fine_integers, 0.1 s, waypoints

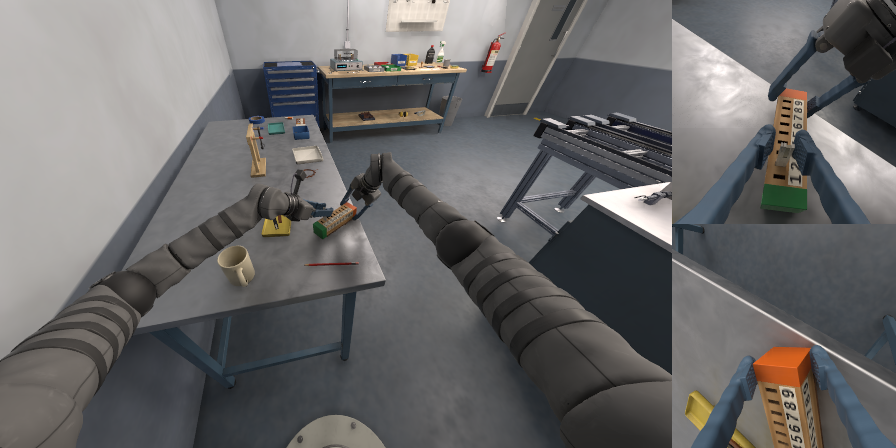R 785 -42 32, 32 32 -89, -62 -64 -45, 58. L 710 50 89, 59 -57 -57, -70 -71 0, 21. Camera 103 2 583, 73 1 -68, 2 -100 0
78528,-4226,3218,-24991,10180,-2473,5846,71010,5015,8868,23271,-9505,12144,2068

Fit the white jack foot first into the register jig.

78602,-4249,2908,-24945,10207,-2458,5354,71042,5054,8933,23282,-9571,12119,0
